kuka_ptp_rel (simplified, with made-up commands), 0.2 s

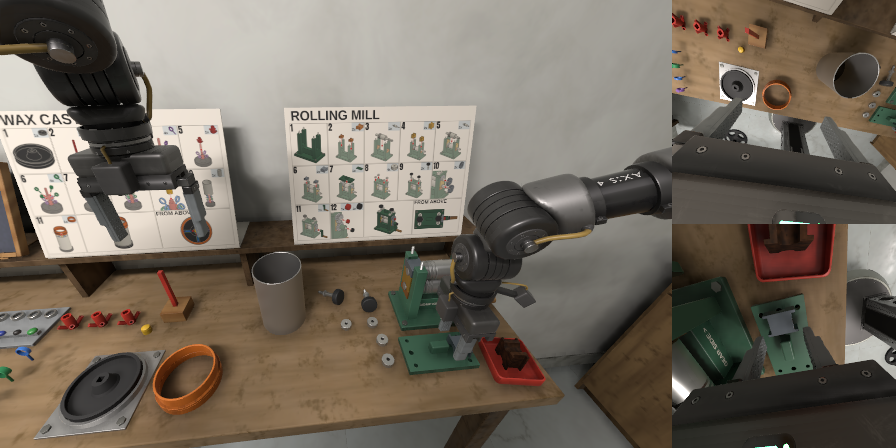R joints 123 38 -124 130 -64 12 -93, 422 -268 45, 0 0 -100, -100 0 0, 52. L joints 148 22 -126 97 -76 51 154, 486 227 293, 0 0 -100, 0 -100 0, 110. Torso joints 599. Base. Camera 140 -9 498, 85 -8 -52, -10 -100 0

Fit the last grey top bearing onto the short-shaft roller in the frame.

R: PTP_REL {A1 -1.05, A2 -0.02, A3 -0.32, A4 -0.11, A5 0.29, A6 -1.18, A7 -0.15}
L: PTP_REL {A1 0.01, A2 -0.05, A3 0.01, A4 -0.03, A5 -0.02, A6 0.03, A7 0.00}
